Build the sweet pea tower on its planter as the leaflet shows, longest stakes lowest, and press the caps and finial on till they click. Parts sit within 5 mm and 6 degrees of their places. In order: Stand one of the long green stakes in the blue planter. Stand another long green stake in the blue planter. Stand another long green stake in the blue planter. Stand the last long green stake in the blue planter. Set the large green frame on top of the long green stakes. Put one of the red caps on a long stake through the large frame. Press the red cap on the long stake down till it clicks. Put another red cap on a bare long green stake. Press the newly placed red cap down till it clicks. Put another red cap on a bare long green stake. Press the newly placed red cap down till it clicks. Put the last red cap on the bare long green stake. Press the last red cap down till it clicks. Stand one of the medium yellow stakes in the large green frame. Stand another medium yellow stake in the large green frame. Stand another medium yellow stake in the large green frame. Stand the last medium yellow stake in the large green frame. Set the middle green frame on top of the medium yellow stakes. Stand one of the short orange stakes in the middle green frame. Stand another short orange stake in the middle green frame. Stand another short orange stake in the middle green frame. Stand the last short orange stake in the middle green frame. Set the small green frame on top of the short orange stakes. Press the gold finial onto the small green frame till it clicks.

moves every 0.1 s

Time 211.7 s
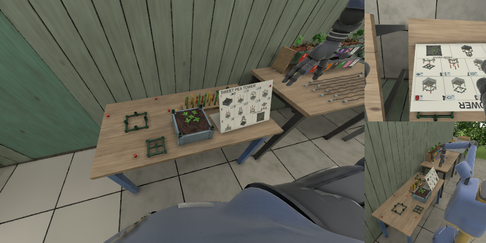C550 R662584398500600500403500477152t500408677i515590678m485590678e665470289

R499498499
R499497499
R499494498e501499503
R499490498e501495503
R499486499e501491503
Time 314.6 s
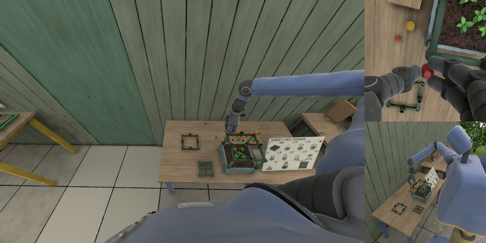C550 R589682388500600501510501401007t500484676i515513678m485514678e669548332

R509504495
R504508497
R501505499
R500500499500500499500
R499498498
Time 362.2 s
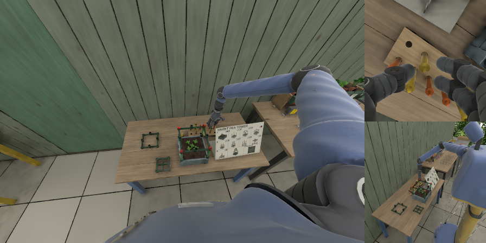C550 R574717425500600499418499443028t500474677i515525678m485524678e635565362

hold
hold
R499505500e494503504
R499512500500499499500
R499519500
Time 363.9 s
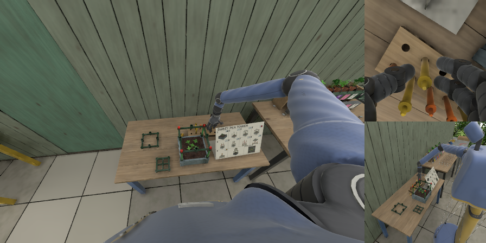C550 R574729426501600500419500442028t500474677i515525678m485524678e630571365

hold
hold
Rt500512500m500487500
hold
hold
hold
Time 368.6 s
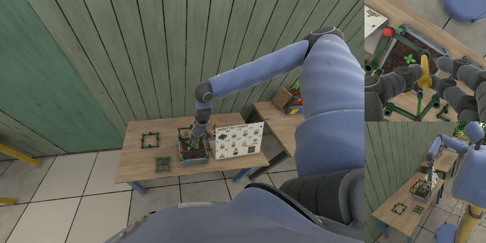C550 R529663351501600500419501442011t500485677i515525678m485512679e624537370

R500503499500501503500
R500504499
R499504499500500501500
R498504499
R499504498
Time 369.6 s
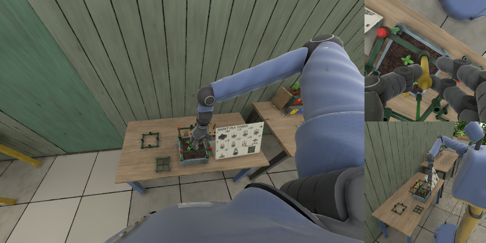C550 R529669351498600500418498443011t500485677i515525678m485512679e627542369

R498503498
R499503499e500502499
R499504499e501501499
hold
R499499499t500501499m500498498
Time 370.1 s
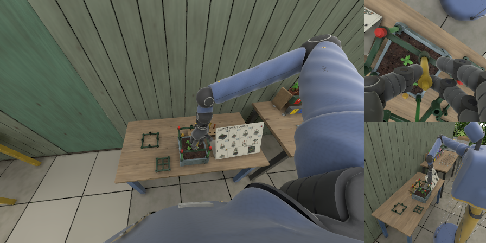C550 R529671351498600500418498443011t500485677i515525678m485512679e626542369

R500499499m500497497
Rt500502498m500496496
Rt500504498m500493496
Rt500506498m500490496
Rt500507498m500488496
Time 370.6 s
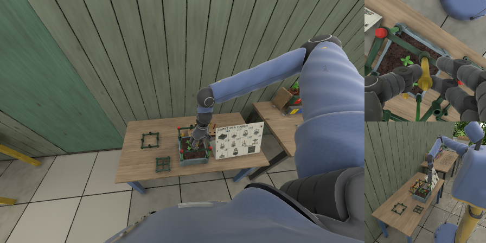C550 R529671351498600500418498443012t500485676i515525678m485513678e626542369

Rt500500499m500495498
Rt500482499m500512499
Rt500485498m500511498
Rt500484498m500511498
Rt500497500m500507500
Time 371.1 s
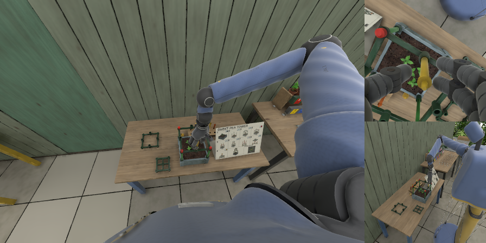C550 R529671351498600500418498443033t500468675i515525678m485523676e626542369

Rt500503502m500503502
Rt500506502m500501502
hold
hold
Rt500501500
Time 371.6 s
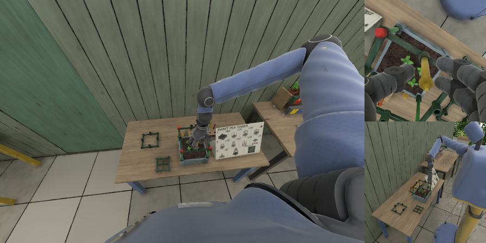C550 R529671351498600500418498443029t500474677i515525678m485525678e626542369

hold
hold
hold
hold
hold
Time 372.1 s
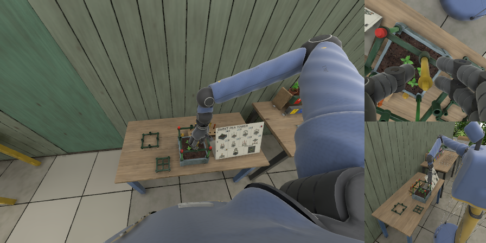C550 R529671351498600500418498443029t500474677i515525678m485525678e626542369

hold
R499492498
R499483499
R499475499
R500471500
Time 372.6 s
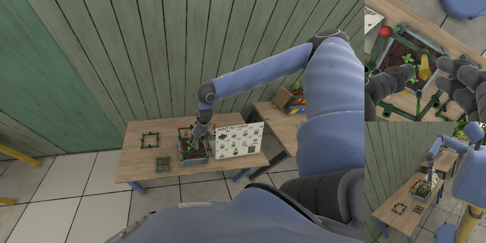C550 R529663351498600500418498443029t500474677i515525678m485525678e628538368

R503472507500499499500
R506478513
R509489519500498500500e517492488
R512500523500498500500
R515508529500497499500
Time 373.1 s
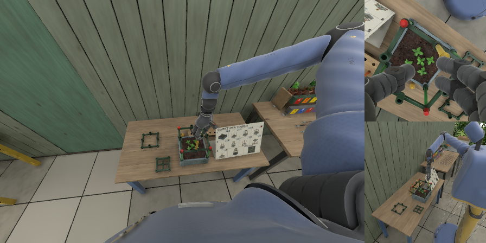C550 R534657362498600499420498440029t500474677i515525678m485525678e634532364

R517514533501497499500
R519517537501497499500
R521519541501497499500e513510492
R522520542501496500500e510508493
R522520543501496500500
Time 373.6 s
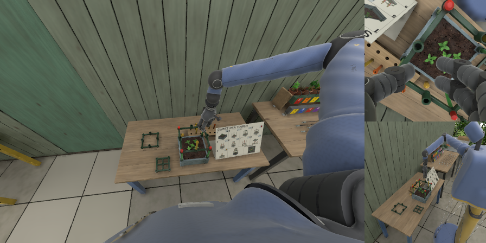C550 R546668384499600499425499434029t500474677i515525678m485525678e640537360

R522520543501496499500
R522521543502496499500
R521522542502497500500
R521523541501497500500e497510503
R520526540501496499500e493511506
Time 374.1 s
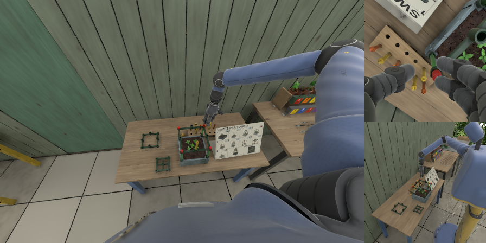C550 R558682408500600499429499429029t500474677i515525678m485525678e640543360

R519529539502496499500e490513508
R518532536502497499500
R516534534502497500500
R516537533501497500500
R516536533501497500500
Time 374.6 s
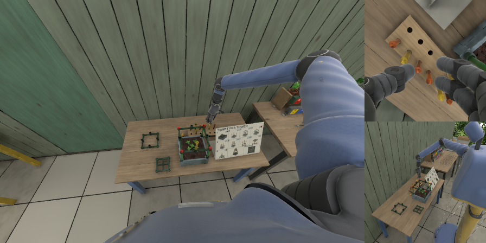C550 R569702429500600499434499425029t500474677i515525678m485525678e633552365

R515534529502498499500e480522512
R512532524502498499500e480521511
R506523515e485517507
R501515505
R499507500
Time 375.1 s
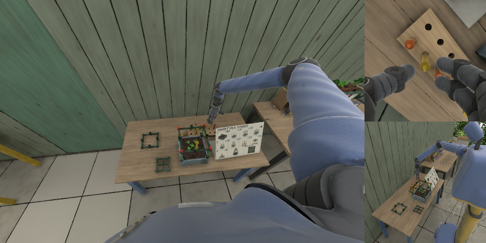C550 R574716438501600500436501423029t500474677i515525678m485525678e625561369

R499502498
hold
hold
hold
R499504499
R499511499500499500500
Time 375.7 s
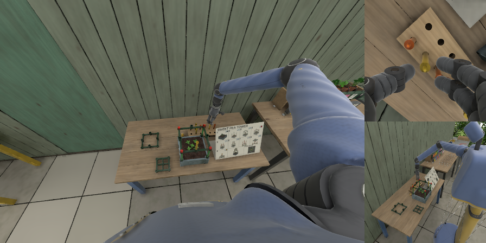C550 R574717438501600501436501423029t500474677i515525678m485525678e624562369

R499520499
R499526499500500501500
R500523499
R500514499
R499506499
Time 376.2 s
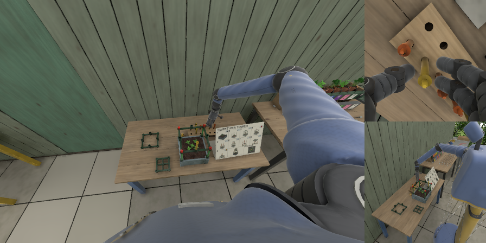C550 R574729438500600500436500423029t500474677i515525678m485525678e621570370

hold
hold
Rt500511500m500490500
Rt500512500m500488501
Rm500487500
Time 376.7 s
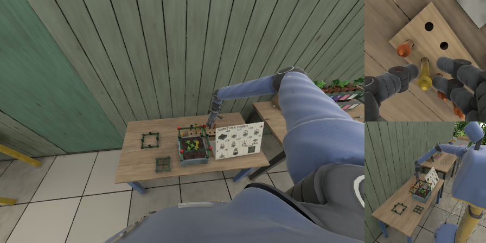C550 R574730439500600500436500423018t500482677i515525678m485518678e621570370

hold
Rt500502500m500494499
Rt500504499m500491498
Rt500506499m500489498
Rt500507498m500487496
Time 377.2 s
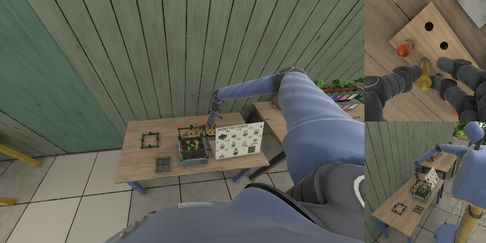C550 R574729438500600500436500423012t500484677i515525678m485512679e621570370

Rt500509497m500486495
Rt500510496m500485493
hold
hold
R499492498
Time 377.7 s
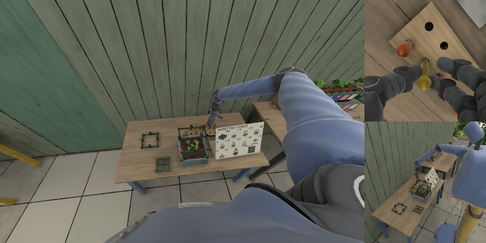C550 R574730438500600500436500423011t500485677i515525678m485512679e621570370

R499483498
R498469498e504482501
R495458496
R492452492
R488450488
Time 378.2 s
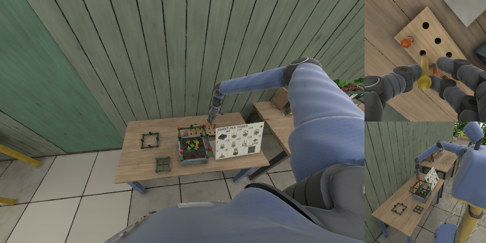C550 R572712437500600501436501423011t500485677i515525678m485512679e627559368

R484451485
R479453482499500499500e504477498
R476456479e501477500
R473459477e500480500
R471460476e499483500
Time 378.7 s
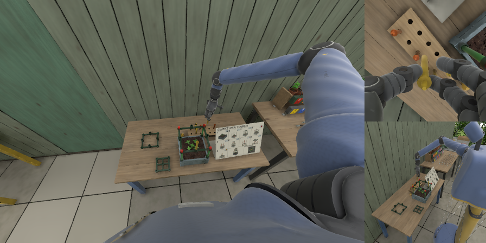C550 R561688427501600501436501423011t500485677i515525678m485512679e631545366

R470462474e497484501
R470464473e495485502
R467466472e494486503
R465471470e490489505
R464474468e486491507
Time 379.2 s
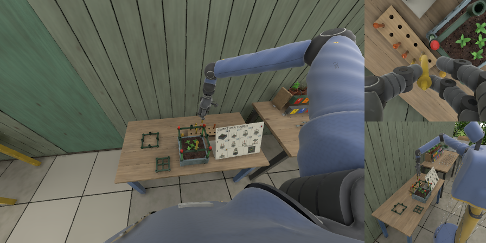C550 R544669412501600501436501423011t500485677i515525678m485512679e629536367

R462478467e484492508
R461482466e480494510
R460488465e479496511
R460491465e475498512
R460495465e472501513
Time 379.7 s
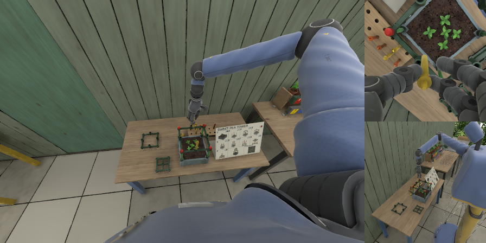C550 R523660394501600501436501423011t500485677i515525678m485512679e618531372

R460496465e471502513
R461497465499500500500e469502513
R464497468
R472499474
R480501481
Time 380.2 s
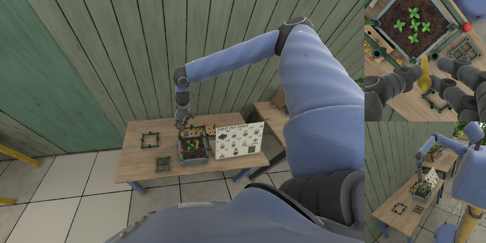C550 R504660377502600500436501423011t500485677i515525678m485512679e601532380

R488505489
R494508494
R498506497
hold
hold
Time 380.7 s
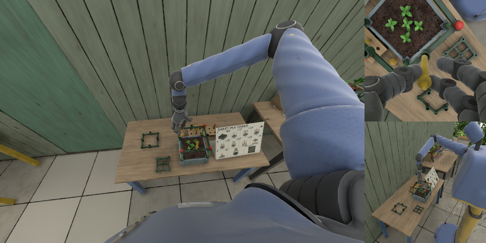C550 R500663374501600500436501423011t500485677i515525678m485512679e597534381

hold
R499500498
R500502498501500502500
R500503498
R500503498
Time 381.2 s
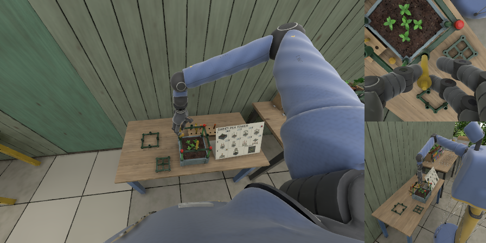C550 R501664374500600500436500423011t500485677i515525678m485512679e599536380

R499504498
R499504499
R499504499
R499504498
R500504498
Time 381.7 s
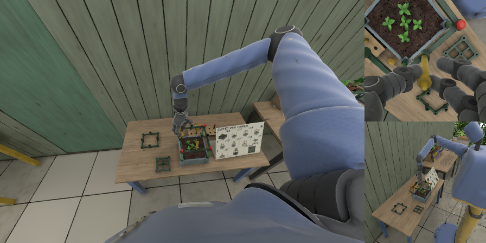C550 R500667374500600500436500423011t500485677i515525678m485512679e599538381

R500503499e501502500
R499503499e502501500
R498504499
R499504498
R499503499
